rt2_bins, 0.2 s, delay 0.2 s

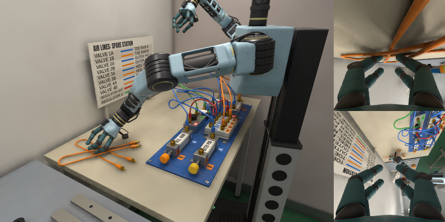R 397 -230 462, 32 56 -77, -87 50 0, 26, tips 19 -21 131, 19 21 131, -19 21 131, -19 -21 131. L 641 280 28, 56 55 -61, -70 71 0, 26, tips 18 21 131, 19 -21 131, -19 -21 131, -19 21 131. Base. Camera 154 879 495, 25 -88 -40, -96 -27 -2

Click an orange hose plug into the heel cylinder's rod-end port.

0 128 128 128 128 128 128 195 128 128 128 128 128 128 128 128 128 128 128 128 128 128 128 128 128 128 217 128 126 128 128 130 128 128 130 128 128 126 128 128 128 128
